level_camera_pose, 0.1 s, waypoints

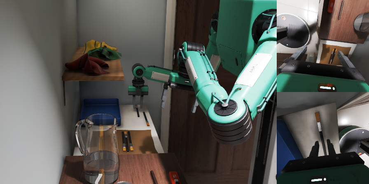R 10 587 1623, 0 100 0, 100 0 7, 28. L 158 384 1065, -17 98 -2, -98 -18 -10, 110. Base. Camera 618, 1 30 96, 100 -2 0
R503647656500600500600500507028 L540596516483598498402482490110 B500500500

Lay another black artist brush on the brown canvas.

R502650656 L540596516482598498402482490110 B501500500
